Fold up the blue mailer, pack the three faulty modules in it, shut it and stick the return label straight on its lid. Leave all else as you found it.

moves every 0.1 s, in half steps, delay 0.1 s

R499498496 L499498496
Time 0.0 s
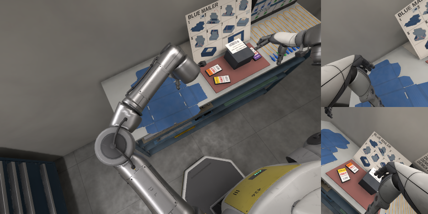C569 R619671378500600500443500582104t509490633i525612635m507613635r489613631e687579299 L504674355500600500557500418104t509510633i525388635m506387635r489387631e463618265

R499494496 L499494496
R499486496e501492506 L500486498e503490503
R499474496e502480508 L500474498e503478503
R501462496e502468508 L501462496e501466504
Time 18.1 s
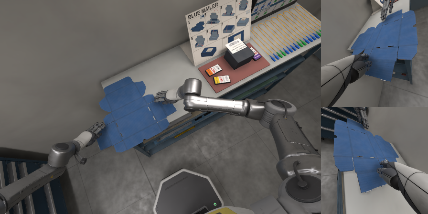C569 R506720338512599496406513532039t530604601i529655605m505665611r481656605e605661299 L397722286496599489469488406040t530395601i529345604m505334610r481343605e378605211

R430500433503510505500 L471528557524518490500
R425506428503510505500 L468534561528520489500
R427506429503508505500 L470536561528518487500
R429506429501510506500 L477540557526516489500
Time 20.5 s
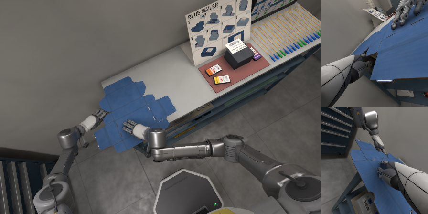C569 R459731296496600502414496551040t531606599i529655604m504669606r481657605e570687272 L394743319510598517450519415040t530395601i529345604m505334610r481343605e403652225

Rt499497504i500499502m502492509 L505458505
Rt499496505 L502450501502504500500
Rt499497504m502491510 L502446501503506497500
L504444499503510497500
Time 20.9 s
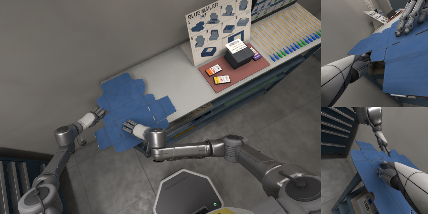C569 R459731296496600502414495551040t531606599i529655605m504668606r481657605e570687271 L395735320510598517449520416039t530395601i529347606m505334610r481343605e397646223

R506512499i501498502m502491511 L504444499503516497500
Rt499495506m502490511 L507446494503518495500
Rt498494507m502489512 L509446487501518496500i501496496
Ri501500500m503489512 L511450477500518498500i502496495
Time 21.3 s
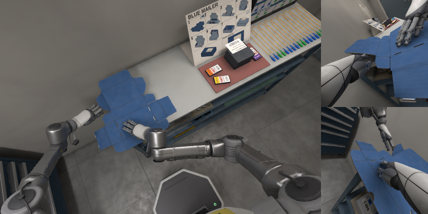C569 R459730296496600502414495551039t531606600i529654606m504668607r481656605e570687271 L395724319513598518440522423038t530395601i527348608m505334610r481343605e392638222

Rm503488512 L506454466498516500500
L508460459497516503500i503496494
Ri500500499m504488512 L514466457495518503500i504495493
Rt498494507m504488513 L521476460495520505500
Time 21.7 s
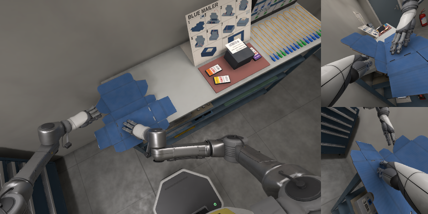C569 R459730296496600503414495551039t531605600i530654605m504667608r481656606e570687271 L396715312513598514431519430039t530395601i526347608m505334610r481343605e386628218

Rr500500499 L523486461495524505500i505495492
Rm504487513 L524494465493524506500i506496493
Rr500501499 L526502471494522508500i506500498
L527510475496520507500i507497493
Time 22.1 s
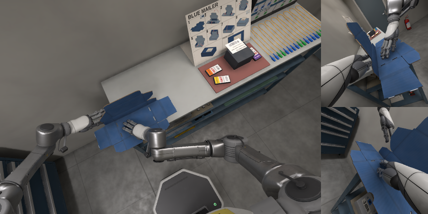C569 R459730296495600503414495552040t531605601i529654605m503667609r481656605e570687271 L400713304510599508421513441040t530395601i527345605m505334610r481343605e383622216

Rm505487512 L527520477497516503500
Rm506488512 L526528479497510503500
Rm507488512 L524528482i503497494
L521524487i502495493
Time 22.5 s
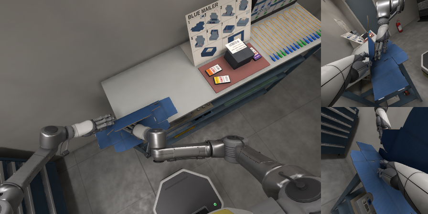C569 R459730296495600503415494552040t530604601i529654604m503665610r481657605e570687271 L404716298510599506415512448039t530395601i532347603m505334610r481343605e382622215

L517520492i500496494
Rm508488512 L514514499i500495495
L510504506i499495496
L502490516499498502500
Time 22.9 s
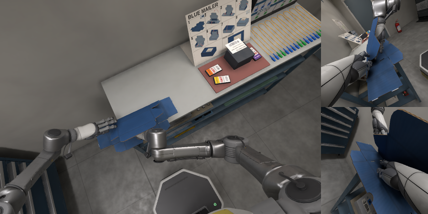C569 R459730296495600503415494552040t530604602i529654604m503666610r481657605e571688271 L405719296511599506415512449039t530395601i533347603m505334610r481343605e382624213

Rm509488512 L494476526497494505500i498495496
L483470533497488505500i497495496
L473476533497482505500i497495496
Rt499495505 L457482519499478504500i497496497
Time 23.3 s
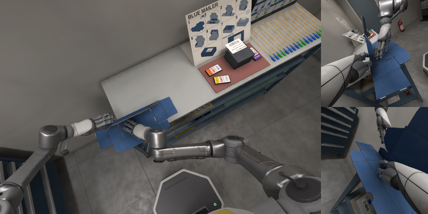C569 R459730296495600503415494552040t530604601i529654604m504666610r481657605e571688271 L402714301510599506418512444040t530395601i530344602m505334610r481343605e382622215

Rm508488511 L437486495499474502500i498497497
R503502497493496489500 L429490462500470502500
R504478499493494489500t499496505 L433494436500468502500i500503503
R502464510495482489500t498494506 L456500420500468502500i501504505
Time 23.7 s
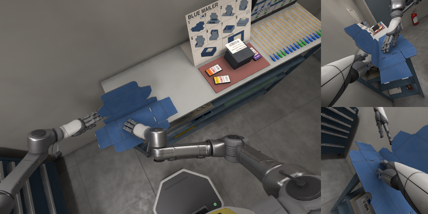C569 R459729296496600502415495552042t530602604i529654604m508664612r481657605e571687271 L389712298507599507431510428042t530395601i528340598m505334610r481343605e379619209

R503464528496462491500t501502498m503492507 L495504413500472500500i501504505
R504470542497450495500t501504495m498501499 L528508413500478500500i501502503
R504472550498446499500t501505495m494509492 L548510420502482500500
R502472551498446500500t501503497m493510491 L558514426502484500500
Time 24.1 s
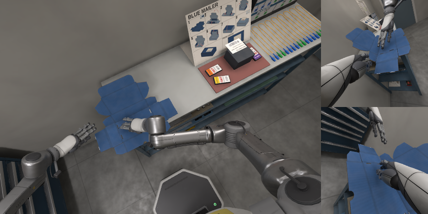C569 R459723302500600500403500525037t530602603i529654604m511655620r481657605e571679285 L388714279506599509446510416040t530395601i529345604m505334610r481343605e374615189

R501472547498448500500m495508492 L564514433500486500500
R501472547498448500500t500501499 L566514434500486500500
R502474549498448500500 L568514434502486500500
R502472551500448500500 L568514434502486500500
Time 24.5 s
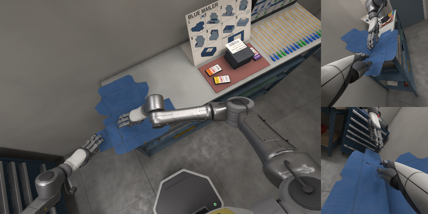C569 R459718313501600500401501485040t530604602i529654604m505665610r481657605e571662304 L402717265504599510457511410040t530395601i529345604m505334610r481343605e373616173

R502472549500448502500 L568512434501488498500
R501476537499460502500 L568512434501488498500
R500484516498482500500 L569514436500486500500
L556512449500488500500
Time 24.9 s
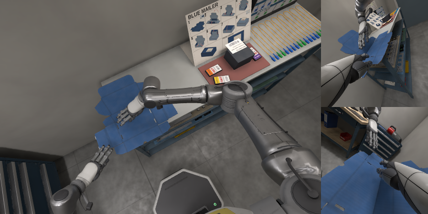C569 R459713322500600500411500455040t530604601i529654604m505666610r481657605e564648314 L416720251504599511466512407040t530395601i529345604m505334610r481343605e376622159

R504498499500500500500 L529504476
hold
hold
R502500501
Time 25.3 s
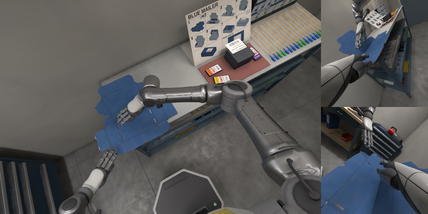C569 R459713322500600500411500454040t530604601i529654604m505666610r481657605e563647314 L421721246504599512470512405040t530395601i529345604m505334610r481343605e378626153

hold
hold
R506498499 L503498497
R506500501 L503500497
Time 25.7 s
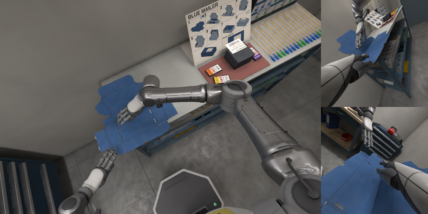C569 R459713322500600500411500454040t530604601i529654604m505666610r481657605e563647314 L421721246504599512470512405040t530395601i529345604m505334610r481343605e378625153

hold
hold
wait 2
Rt498493507i499496505m500498502
Rt492464527i498487514m501487511r501494506
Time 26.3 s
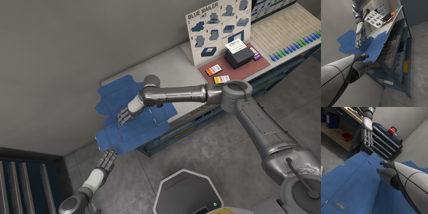C569 R459713322500600500411500454040t530604602i529654605m505665610r481657605e564647314 L421721246504599512470512405040t530395601i529345604m505334610r481343605e378626153

Rt485427536i497471525m501474520r504484514
Rt482403526i497469523m502459521r506474519
Rt486418508i497471517m501462515r506464520
Ri498483508m501474507
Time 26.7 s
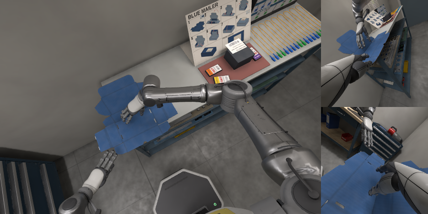C569 R459713322500600500411500454087t514525638i526625630m506631632r486636622e564647314 L421721246504599511470512405040t530395601i529345604m505334610r481343605e378626153

Rt497478495m500488501r502483506
Ri500497501
Rt500500499i500498501m500497500r500497500 L506498499
R503502497t501505500i500495500m500495500r500495500 L536502504500496500500e501516520
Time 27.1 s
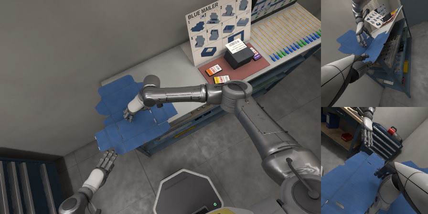C569 R459713322500600500411500454104t509491633i525611635m507613635r489613631e564647314 L421721246504599511470512405040t530395601i529345604m505334610r481343605e378626153

R505506497t501509501i500493500m500492500r500492500 L572508507500494500500e504534532
R505508497t502510501i500491500m500490500r500490500 L591512509500492502500e509552537
R505508495t502511500i500490500m500489500r500489500 L595512510499492502500
R505508495t502511500i500490500m500489500r500489500 L593512508498492500500
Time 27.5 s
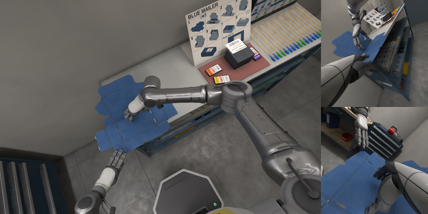C569 R460715322500600500411500454086t510501634i524602635m507603635r489604631e564648314 L436723248503599512475512404040t530395601i529345604m505334610r481343605e379632157

R503508495t502510500i500489500m500489500r500489500 L593510508500492500500
R503508495t501505500i500496500m500495500r500494500 L592510506500492500500
R505508495t501504500i500495500m500495500r500494500 L592512506500492500500e537574542
R505508495500502502500t500503500i500498500m500499500 L591512511500492500500
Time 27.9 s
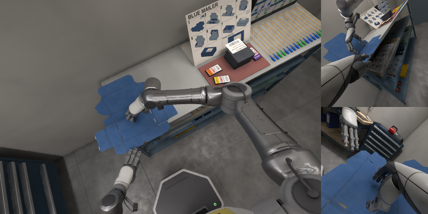C569 R460717321500600500411500454065t512511634i524592636m506592635r489592631e564649313 L455726249502599511481511402040t530395601i529345604m505334610r481343605e385648165

R505508497t501513499i500492499m500496499 L591512511500492500500
R505508497t500501500i500499500m500498500 L589514509499492502500
R503508495t500498500 L585516510499494502500e561568539
R503508495 L555530513500496500500e544546530
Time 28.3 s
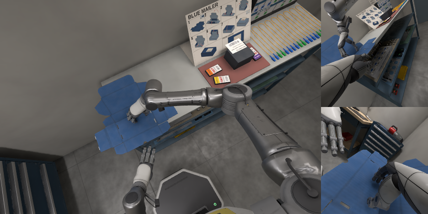C569 R461719320500600500411500455054t513518634i524587635m506589635r489589631e565651312 L475730252501599510487510401040t530395601i529345604m505334610r481343605e397665173

R503510495 L521542518e525524519
R503510495 L496538526
R501506496 L485524532
R503506495 L482512535
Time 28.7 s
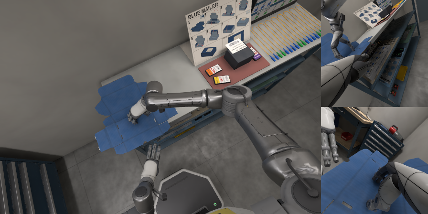C569 R461721319499600500411500455059t513513634i524589635m506589635r489589631e565652312 L478737257501599510488510401040t530395601i529345604m505334610r481343605e404672177

R503510495 L482502537
R505510495i501500500 L487498524
R505510495498502499500 L496498509
Lr499500500
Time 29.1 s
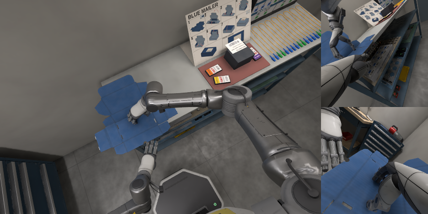C569 R461721319499600500411499455059t512513634i524588635m506588635r489589631e565652311 L475738263501599510488510401040t530395601i529345604m505334610r481343605e403671181

Lr499500499
hold
Lr499498497
Rt500501501 Lr500497496
